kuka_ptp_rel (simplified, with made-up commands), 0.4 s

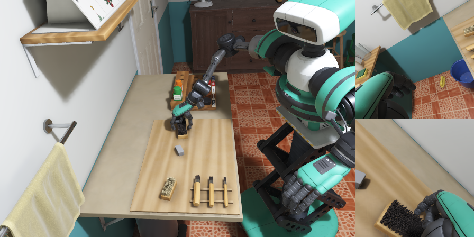R joints 69 72 -82 122 35 -64 76, 481 -263 33, 1 1 -100, 98 -21 0, 39, tips 15 10 124, 15 84 125, 6 44 74, -10 40 66, -21 39 59. L joints -8 54 59 134 76 -105 11, 334 419 263, 0 -1 -100, -100 2 0, 85, tips 15 3 125, 21 -97 125, 4 -97 125, -12 -97 122, -28 -98 106. Torso joints 239. Base. Camera 718 800 857, -17 -80 -58, -96 26 -8

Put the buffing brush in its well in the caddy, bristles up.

R: GRIP(30.9)
R: SET_thumb({thumb_x 0.1, thumb_y 4.6, thumb_z 0.0})
R: SET_index({index_x -0.3, index_y -6.3, index_z 0.0})
L: GRIP(85.2)
